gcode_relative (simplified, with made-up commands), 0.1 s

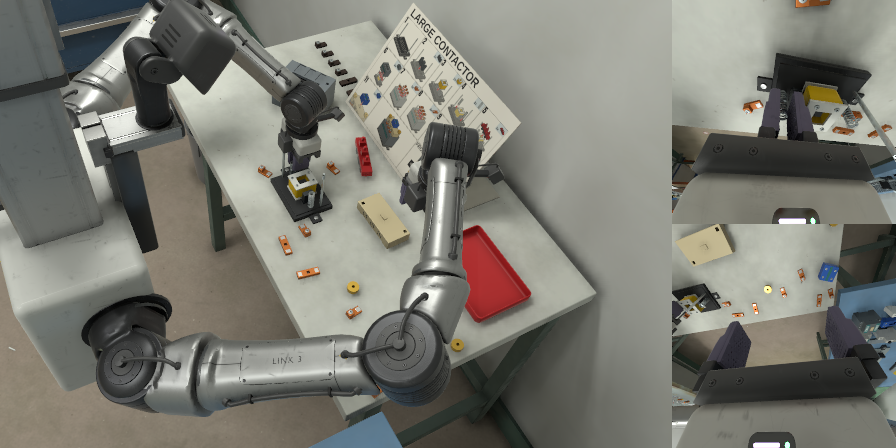R 547 -168 303, 0 0 -100, 0 -100 0, 94. L 498 218 63, -2 0 -100, 2 -100 0, 13. Base. Camera 40 -660 1188, 33 49 -81, 89 -45 9

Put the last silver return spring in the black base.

T2 G91 G1 X0.3 Y-0.3 Z-0.5 A0.4 B0.0 C0.0 S27.7
